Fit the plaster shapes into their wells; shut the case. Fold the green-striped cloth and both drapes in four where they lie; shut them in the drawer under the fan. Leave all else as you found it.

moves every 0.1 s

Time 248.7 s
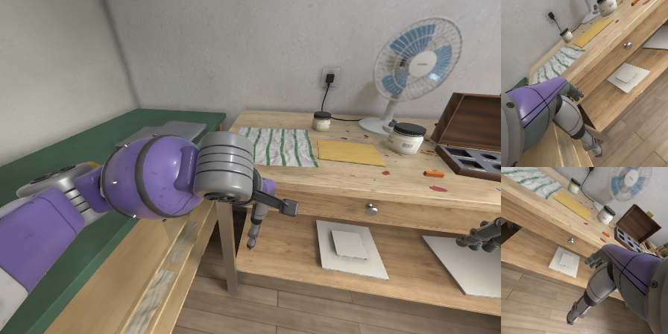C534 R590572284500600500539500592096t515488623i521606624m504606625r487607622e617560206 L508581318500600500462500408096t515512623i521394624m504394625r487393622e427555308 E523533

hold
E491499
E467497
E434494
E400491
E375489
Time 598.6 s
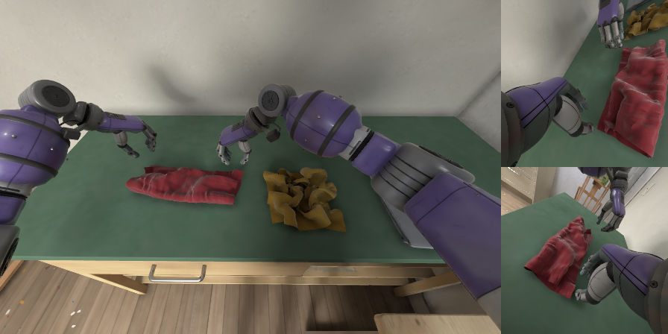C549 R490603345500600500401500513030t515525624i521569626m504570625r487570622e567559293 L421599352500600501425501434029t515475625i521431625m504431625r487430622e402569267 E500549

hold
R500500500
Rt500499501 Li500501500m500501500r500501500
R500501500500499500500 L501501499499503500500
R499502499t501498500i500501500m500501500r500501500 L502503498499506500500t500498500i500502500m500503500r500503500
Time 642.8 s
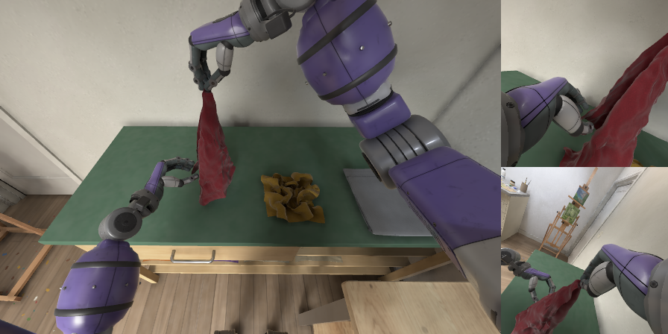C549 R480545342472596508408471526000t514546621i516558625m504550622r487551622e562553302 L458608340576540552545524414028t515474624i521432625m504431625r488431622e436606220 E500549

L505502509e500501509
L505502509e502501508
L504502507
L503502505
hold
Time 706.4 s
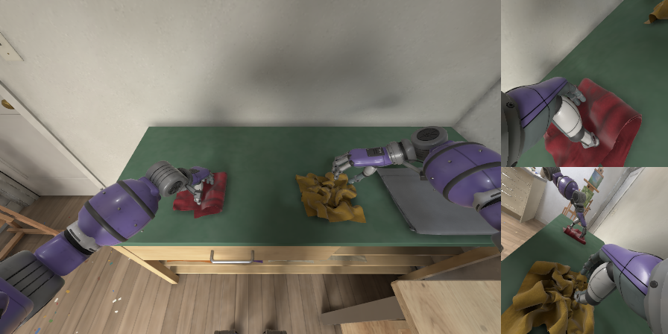C549 R578621342476597506405475521036t515521624i521572625m504572625r487573622e607567267 L461641343500600500469500405076t515499625i521408625m504408626r487407621e409587259 E500549

L501502500
L503502500
L505502500
L506502500
L506502501
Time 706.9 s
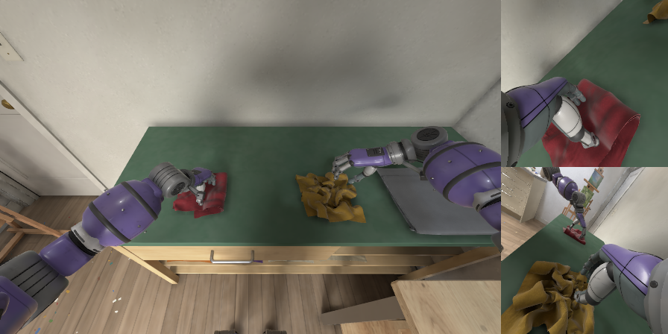C549 R578621342476597506405475521036t515521624i521572625m504572625r487573622e607567267 L463642343500600500469500405076t515499625i521408625m504408626r487407621e410588260 E500549

L506502501
L507502501
L507502501
L507503500
L507502500
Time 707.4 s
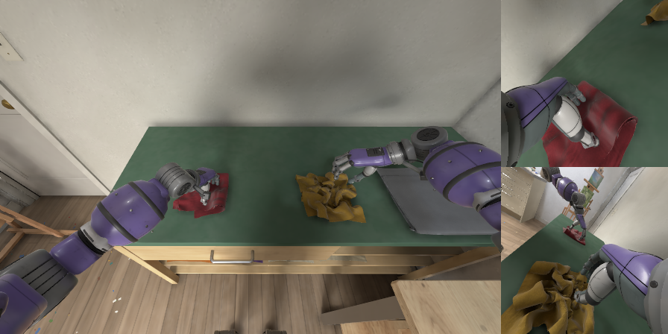C549 R578621342476597506405475521036t515521624i521572625m504572625r487573622e607567267 L466643343500600500469500405076t515499625i521408625m504408625r487407621e413589261 E500549

L507502500
L506502500
L505502500m501499500
L503502499
hold
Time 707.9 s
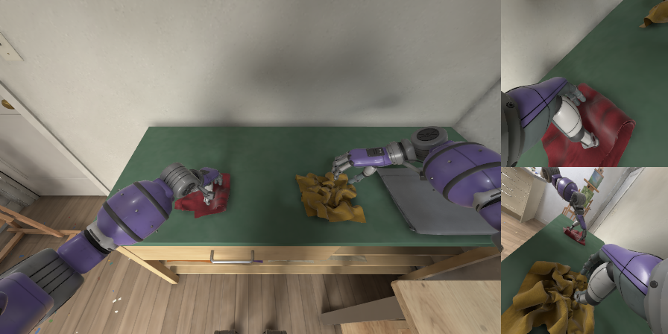C549 R578621342476597506405475521036t515521624i521572625m504572625r487573622e607567267 L469643344500600500469500405076t514499625i521408625m504408625r487407621e415590261 E500549

Lt501499499
hold
L500500499500499500500t502499499
L500496498502499500500t502500500
L499491497503499499500t501500501m501499501
L497487496505499498500t499501501
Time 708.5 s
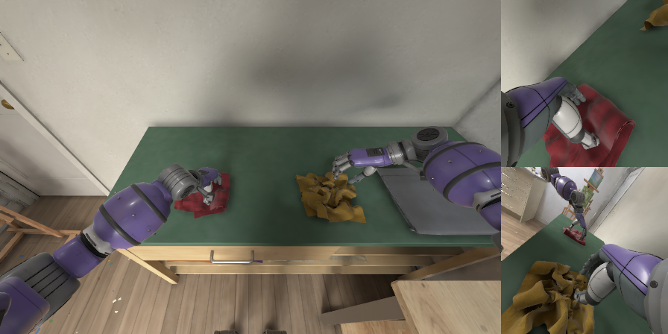C549 R578621342476597506405475521036t515521624i521572625m504572625r487573622e607567267 L468640343501600504471504404076t516499624i521408625m505407626r487407621e414590260 E500549

L496486494506498498500m500501500
L495488491507498498500
L494489490509497497500
L494491487511497497500
L493493486511497498500
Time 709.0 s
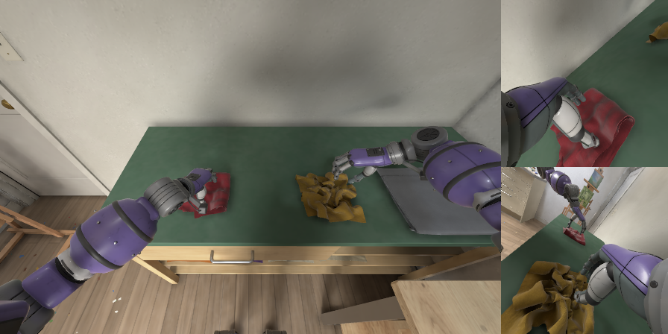C549 R578621342475597506405475521036t515521624i521572625m504572625r487573622e607567267 L466634338505598520476521405076t515499625i521408625m505408625r487407621e408591250 E500549

L492494485511497498500
L492495485510497497500
L493496486509497498500
L494497489507498499500
L496498492505499499500
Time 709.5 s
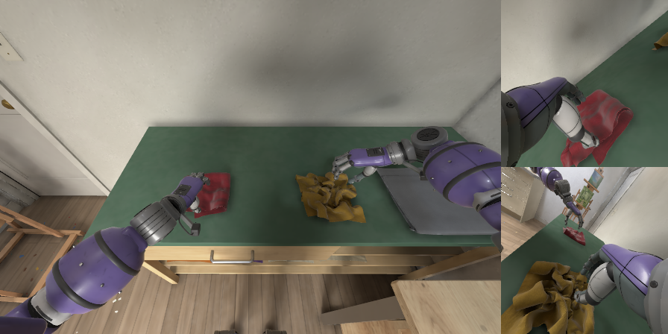C549 R578621342475597506405475521036t515521624i521572625m504572625r487573622e607567267 L462631332507593536481536409076t515499625i521408625m505408625r487407621e406592235 E500549

L497499495503499499500
hold
hold
hold
hold
L500504500
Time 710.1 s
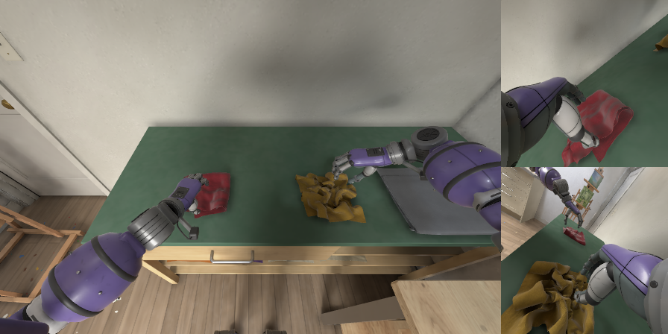C549 R578621342476597506405475521036t515521624i521572625m504572625r487573622e607567267 L462631331507592537482538409076t515499625i521408625m505408625r487407621e406592232 E500549

L500507500501500500500
L500509500
L500509499
L500509499500501500500
L500508500
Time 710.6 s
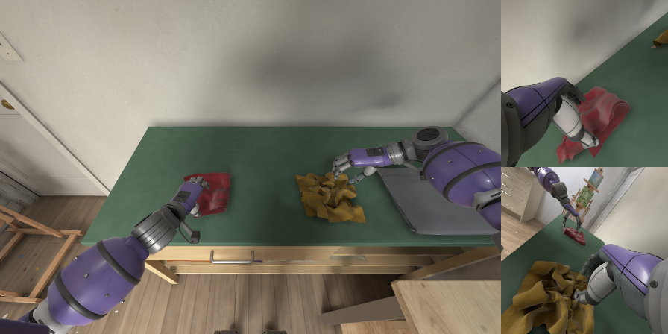C549 R578621342476597506405475521036t515521624i521572625m504572625r487573622e607567267 L462636331508592538481539410076t515499625i521408625m505408625r487407621e407593231 E500549

L500505500
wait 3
L500500500
L500501500
L500502500
L500502500
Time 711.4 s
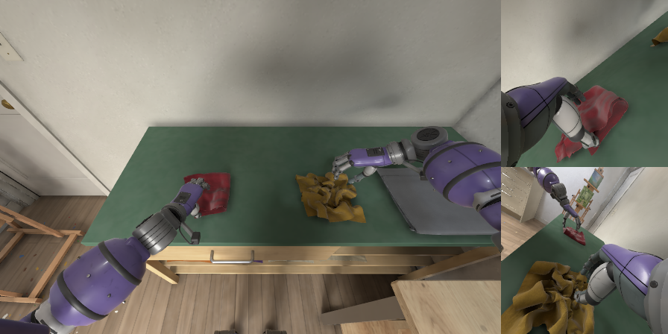C549 R578621342476597506405475521036t515521624i521572625m504572625r487573622e607567267 L462637331508592538481539410076t515499625i521408625m505408625r487407621e408594231 E500549

L500502500
L500502500
L500502500
L500502500
L499502500
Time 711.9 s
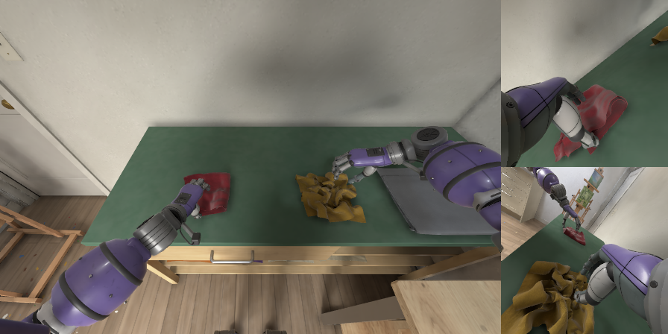C549 R578621342476597506405475521036t515521624i521572625m504572625r487573622e607567267 L462638331508592538481539410076t515499625i521408625m505408625r487407621e408594230 E500549

L497502500
L495502501
L494502501
L493502501
L491502501
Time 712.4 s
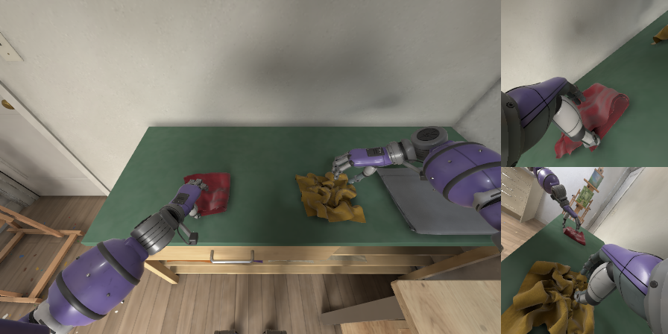C549 R578621342476597506405475521036t515521624i521572625m504572625r487573622e607567267 L460639331508592538481539410075t518498625i521408625m505408625r487407621e407593230 E500549

L490502502t496501499
L490502502
L490501501t495502499
L491501501t495502500
L492501501t496502500
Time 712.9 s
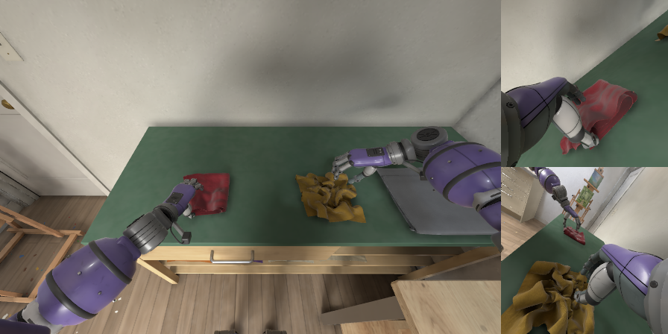C549 R578621342475597506405475521036t515521624i521572625m504572625r487573622e607567267 L455639331508592538481539410075t515498624i521408625m505408625r487407621e404591230 E500549

L492502501t496502500
L493502501
L493502501
L495502501
hold
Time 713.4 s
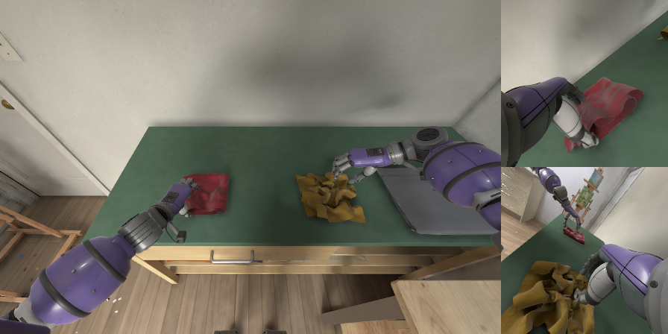C549 R578621342476597506405475521036t515521624i521572625m504572625r487573622e607567267 L453639332508592538482539410075t516498625i521408625m505408625r487407621e403590230 E500549

L498502500t496503499
hold
hold
L499496500t498501500i500501500m499501500r500501500
L500490499501500501500t499498500i500503500m499503500r500503500
L504483499t501494501m500501500r500506500
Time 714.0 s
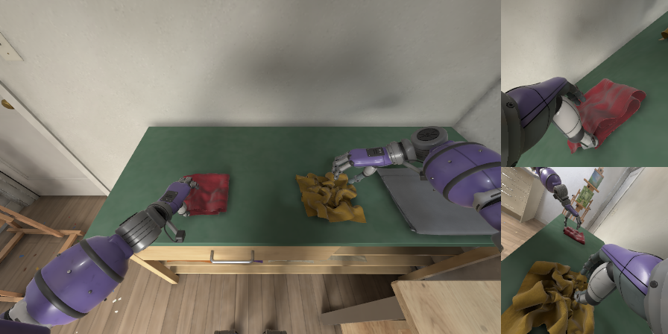C549 R578621342476597506405475521036t515521624i521572625m504572625r487573622e607567267 L452636332507592538481539410073t514498624i521410625m504410625r487409621e402589230 E500549

L508480500t502486501i500506501m500503500
L511480503498501501500t501496500i500504500m500504500r500503500
L514483504496502501500t501493500i500505500m500503500r500503500
L518485505495503501500t500502500i500500499
L521485505495503501500t500498500i500504500m500505500r500504500
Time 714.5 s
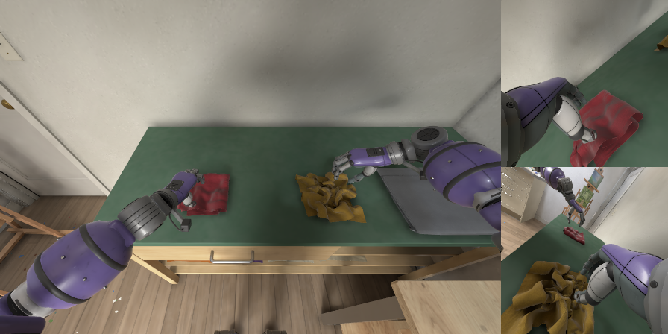C549 R578621342476597506405475521036t515521624i521572625m504572625r487573622e607567267 L460627333507594533478534408060t515489625i521415625m504413625r487415621e401588236 E500549

L522485506494503501500r500503500
L521486506495503501500t500497499i500506500m500505500r500505500
L521486506495503501500t500501500i500501500m500501500
L521487506495503501500t500492500i500505500m500503500r500504500
L519488506495502501500t500499500i500502500r500502500
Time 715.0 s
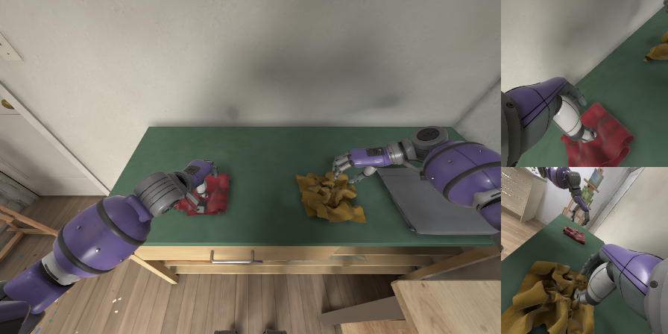C549 R578621342476597506405475521036t515521624i521572625m504572625r487573622e607567267 L471619336506597524473525407050t515485625i521421625m504419625r487421621e406589249 E500549

L515490505496502501500t500496500i500504500m500505500r500503500
L511493503497502501500t500495499i500504499m500503499
L508495502t501486498i500508499m500504499
L505497501499500500500t500498500i500501500m500501500
Lt500504501i500498501m500501501
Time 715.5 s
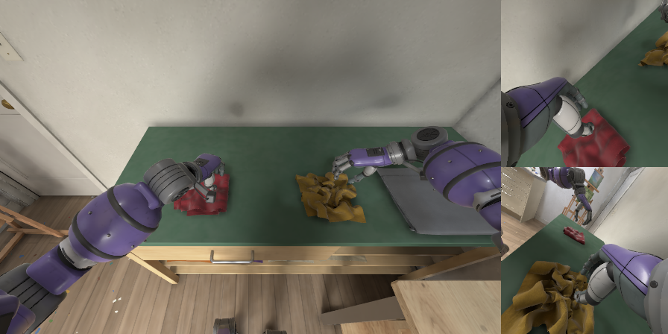C549 R578621342476597506405475521036t515521624i521572625m504572625r487573622e607567267 L476617337506598520471520407036t516477624i521427625m504423625r487423621e410590255 E500549

hold
hold
Lt500501500
B500496500
B500490500
B500483500
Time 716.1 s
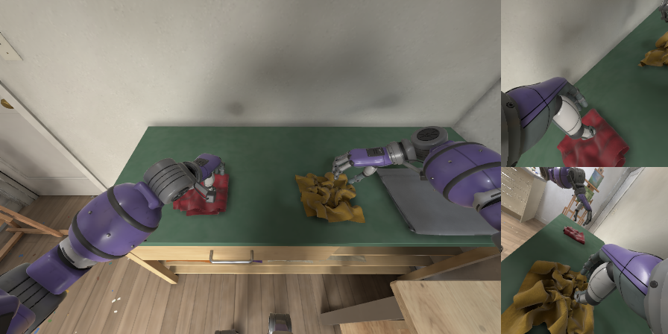C549 R579621342476597506405475521036t515521624i521572625m504572625r487573622e608567267 L476617337506598520471521407043t515482625i521424626m504424626r487423621e411590256 E500549

B500477500
B500472500
B500468501
B500466501
B500465500
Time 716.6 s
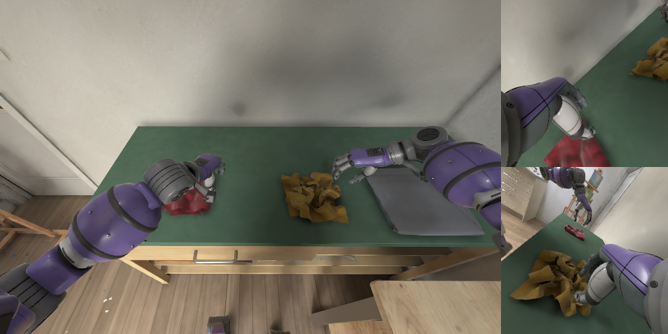C549 R578621342476597506405475521036t515521624i521572625m504572625r487573622e607567267 L476617337506598520471520407043t515482625i521424626m504424626r487423621e410590255 E500549

B500465500
B500467500
B500471500
B500475500
B500480501
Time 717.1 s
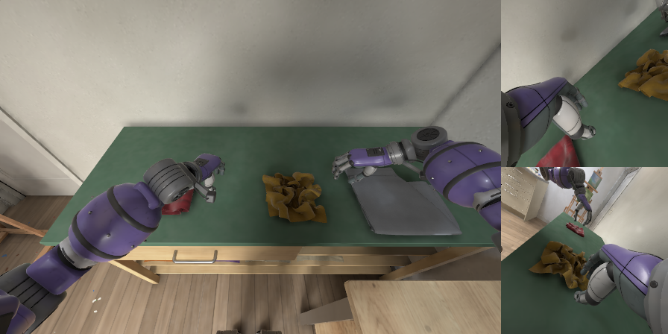C549 R578621342475597506405475521036t515521624i521572625m504572625r487573622e607567267 L475617337505598520471520407043t515482625i521424626m504424626r487423621e410590255 E500549

B500487500
hold
L498500500
hold
hold
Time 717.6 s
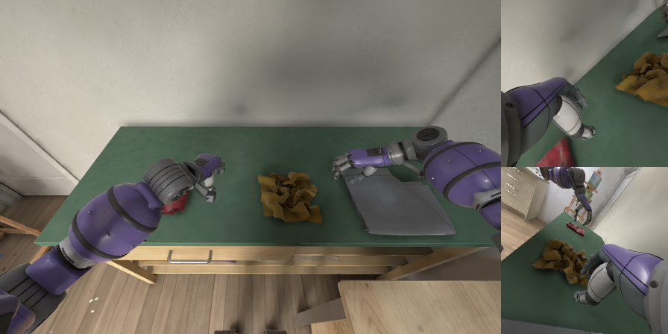C549 R579621342476597506405475521036t515521624i521572625m504572625r487573622e607567267 L475617337506598520471520407043t515482625i521424626m504424626r487423621e411590255 E500549

hold
hold
hold
hold
R498501497499504499500m500501500 L505501498499501500500
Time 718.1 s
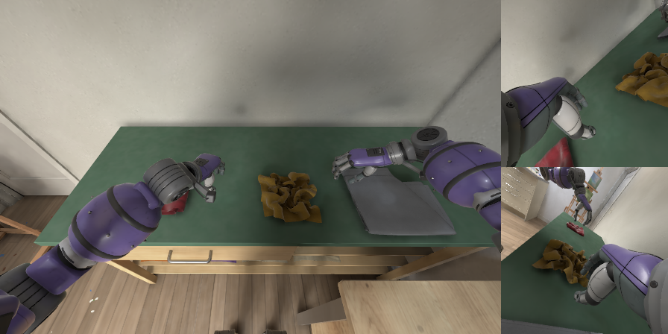C549 R578621342476597506405475521036t515521624i521572625m504572625r487573622e607567267 L475617337506598520471520407043t515482625i521424626m504424626r487423621e410590255 E500549

R496501494499507498500t500499500i500501500r500501500 L511502496499503501500
R494501489498511497500m500501500 L517503494498504501500
R492501487498514497500t500498500m500502500r500502500 L521504494497504501500
R490502486498516497500t500499500m500501500r500501500 L523505493497505501500
R490502486498516497500t500499500i500501500m500502500r500501500 L523505492497506501500
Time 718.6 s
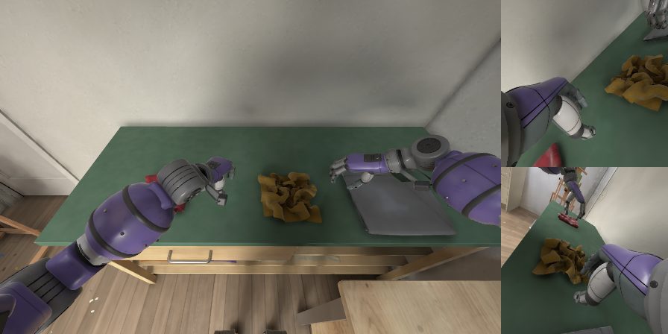C549 R575622337482598507411481541039t515520624i521573625m504574625r487574622e614566256 L484618334505599515464516408043t515482625i521424626m504424626r487423621e415592258 E500549

R490502486497516497500t500499500m500501500 L523505493497505501500
R491502487497515497500i500502500m500501500r500501500 L523505493497505501500
R490502486497515496500t500499500 L523505493497505501500
R490502486498515496500t500498500m500501500r500502500 L522505492497505501500
R490502486498516497500r500501500 L523505492497505501500
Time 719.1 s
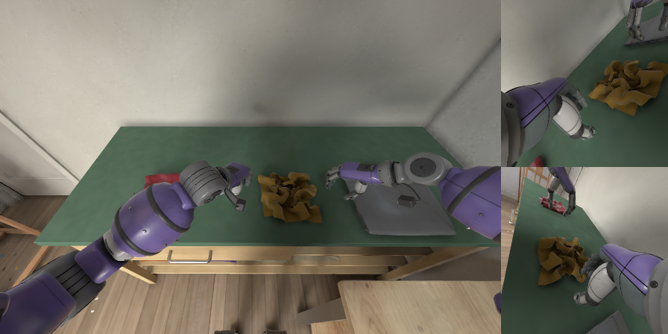C549 R570623330491599507425489565041t515519624i521575625m504575625r487575622e620559247 L496621330504599510455510411043t515482625i521424626m504424626r487423621e423594262 E500549

R491501487497516497500i500501500m500501500r500501500 L522505493497505501500
R492501488497514498500 L520504494497505501500
R492501490498511498500 L517503495498504501500
R495501492499509498500 L513503496499503501500
R497501495499507498500 L509502497499502501500
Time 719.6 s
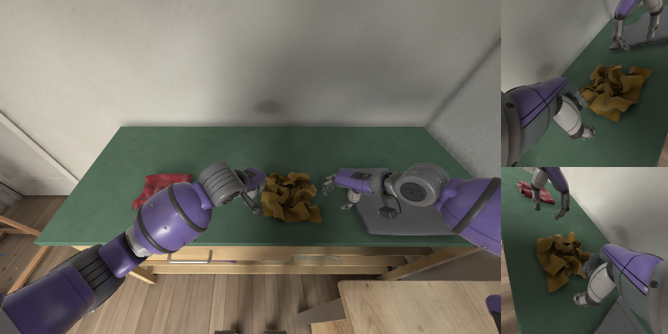C549 R566623324497600505441494581043t515518624i521576625m504576625r487576622e622556243 L506623326503600505448506414043t515482625i521424626m504424626r487423621e430595265 E500549

R498501498 L504501498499501500500
hold
R500500500
L500500500
hold
